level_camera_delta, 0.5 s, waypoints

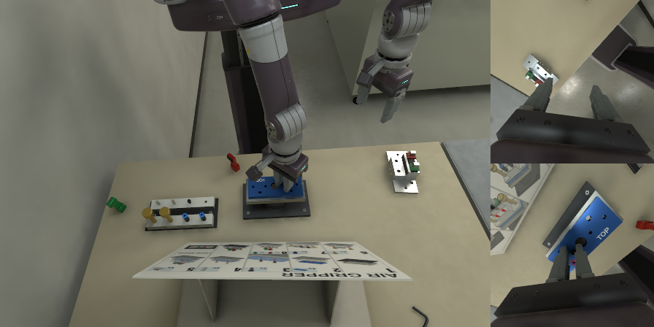R 34 627 382, -1 100 0, -76 0 65, 16. L 266 529 527, 0 100 -1, -50 1 87, 72. Base. Camera 719, -8 81 58, 99 10 0

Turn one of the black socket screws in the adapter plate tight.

R500500500501390500500 L500500500 B500500500
